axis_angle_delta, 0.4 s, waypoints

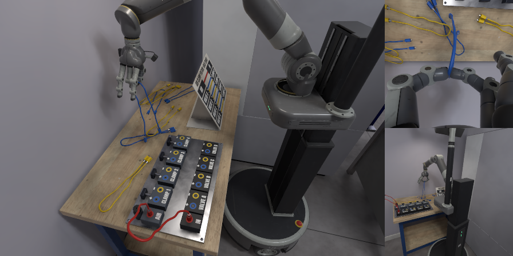R 737 -13 299, 10 5 -99, 20 98 7, 0, tips 0 -11 156, 30 93 176, 0 9 160, -30 93 177. Base. Camera 430 793 747, 6 -76 -65, -100 -6 -2

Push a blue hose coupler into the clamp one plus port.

position: -1.3 2.6 3.9; rotation: 0.25 0.87 0.42 0.9; thumb: 0.0 0.7 -0.3; index: 0.0 -0.1 0.0; middle: 0.0 -1.4 -0.8; ring: 0.0 -0.1 0.0
base: 0.0 0.0 0.0
